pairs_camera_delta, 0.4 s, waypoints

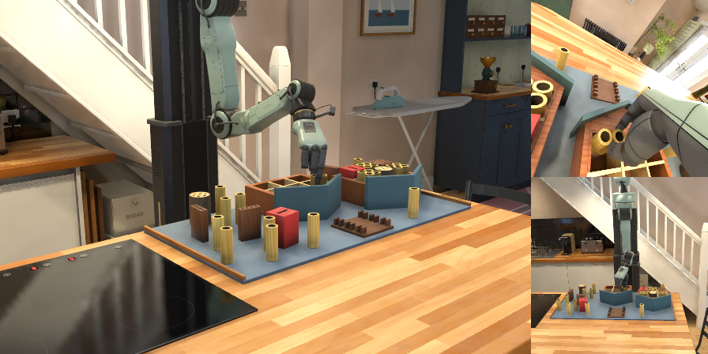R 146 -4 1845, 0 97 25, 16 25 -95, 12, tips 21 34 149, 20 77 151, 8 53 80, -13 50 71. Base. Camera 1494, 0 -97 -25

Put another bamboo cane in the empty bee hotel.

position x=+0 y=+4 z=+1 rotation rx=-0.1 ry=-0.4 rz=-0.5 grip=-12 thumb thumb_x=+1 thumb_y=+8 thumb_z=-2 index index_x=+2 index_y=-7 index_z=-1 middle middle_x=+0 middle_y=+0 middle_z=+0 ring ring_x=+0 ring_y=-1 ring_z=+0 | base forward=+0 left=+0 turn_left=+0.0
